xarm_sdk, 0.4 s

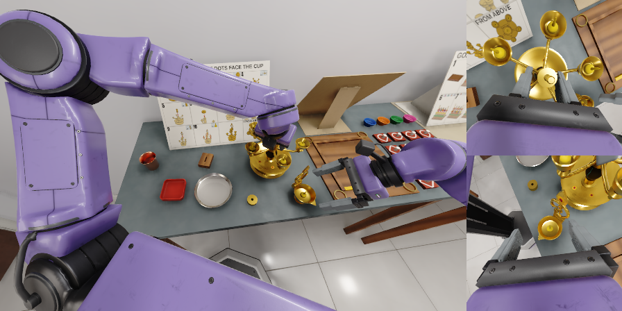R 382 -152 102, -10 64 -77, 99 16 0, 94. L 490 2 126, 46 -10 -88, -21 -98 0, 46. Base. Head 18 52. Camera 122 23 496, 59 19 -79, 31 -95 0
right.set_servo_cartesian([382.5, -151.5, 102.0, -180.0, -40.0, 99.0])
right.set_gripper_position(850)
left.set_servo_cartesian([490.3, 2.0, 125.5, 179.9, -28.0, -12.0])
left.set_gripper_position(416)
base.move(0.0, 0.0, 0.0)
head.move(17.9, 51.9)

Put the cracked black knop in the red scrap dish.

right.set_servo_cartesian([382.2, -151.4, 102.1, -179.9, -40.1, 99.0])
left.set_servo_cartesian([493.7, 1.4, 119.5, 179.9, -28.1, -12.0])
head.move(18.0, 51.7)
